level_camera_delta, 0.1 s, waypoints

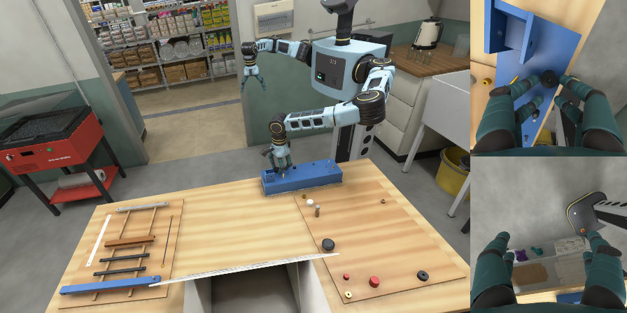R 31 531 1366, 0 100 0, 99 0 -12, 112, tips 19 -66 131, 19 66 131, -19 66 131, -19 -66 131. L 103 691 810, 0 100 0, -42 0 91, 28, tips 19 22 132, 19 -22 131, -19 -16 130, -19 17 130. Base. Camera 770, -9 60 80, 99 14 0

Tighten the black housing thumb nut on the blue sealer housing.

R500500500500501500500i500500500 L490500510500413500503t500502500i500498500m500495500r500504500 B500500500
